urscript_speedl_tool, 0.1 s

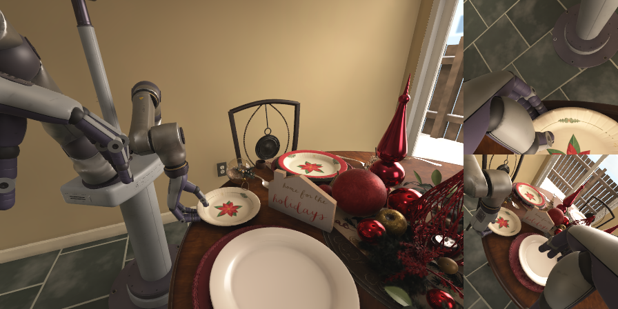R -219 131 249, 0 100 -1, 83 1 55, 106, tips 16 -12 136, 28 115 137, 6 116 138, -18 116 134. L -121 412 562, 63 75 20, 71 -66 22, 22, tips 16 -32 137, 24 -71 138, 6 -71 138, -14 -71 134. Camera 439, -2 39 92, 100 6 0

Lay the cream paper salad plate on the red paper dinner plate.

speedl(in_tool([0.000, 0.000, 0.000, 0.00, 0.00, 0.00]), a=5) # right
rq_move(0) # right
set_thumb([0.000, 0.000, 0.000]) # right
set_index([0.000, 0.000, 0.000]) # right
set_middle([0.000, 0.000, 0.000]) # right
set_ring([0.000, 0.000, 0.000]) # right
speedl(in_tool([0.002, 0.017, 0.014, 0.00, 0.00, 0.00]), a=5) # left
rq_move(203) # left
set_thumb([0.004, -0.016, -0.002]) # left
set_index([0.000, 0.000, 0.000]) # left
set_middle([0.000, 0.011, 0.000]) # left
set_ring([0.002, 0.012, 0.000]) # left
